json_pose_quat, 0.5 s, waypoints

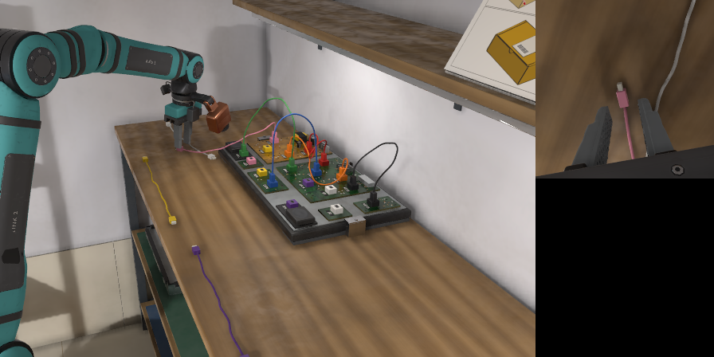R 757 284 31, -3 12 -99, 97 25 0, 30. Base. Camera -136 -1011 616, 63 66 -41, 72 -69 -1
{"arm": {"position": [0.757, 0.284, 0.031], "rotation": [0.049, -0.611, -0.789, -0.039], "gripper": 0.030}, "base": [0.000, 0.000, 0.000]}

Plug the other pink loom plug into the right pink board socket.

{"arm": {"position": [0.757, 0.286, 0.014], "rotation": [0.048, -0.616, -0.785, -0.039], "gripper": 0.000}}
